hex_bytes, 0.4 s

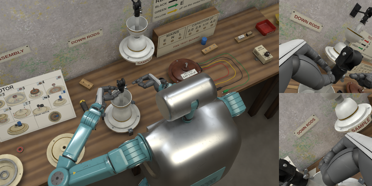R -8 1298 875, -97 22 -12, -7 24 97, 0, tips 26 49 83, 16 54 126, 6 44 79. L -94 1297 835, 82 30 49, 51 0 -86, 0, tips 15 -35 124, 16 -55 125, 7 -45 63. Base. Camera 2452, 1 84 53, 100 -1 0

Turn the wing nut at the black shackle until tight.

84D73988E800800800FFF7DC7E37E080F7BA7EE7FD8017E6800800800800800800FFF800800800800800800800800800800800800
